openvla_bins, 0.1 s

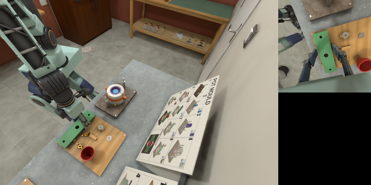R -282 141 618, -6 61 79, 87 42 -26, 64. Base. Camera 1482, 6 -61 -79

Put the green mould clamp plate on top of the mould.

128 128 128 128 128 128 92 128 128 128
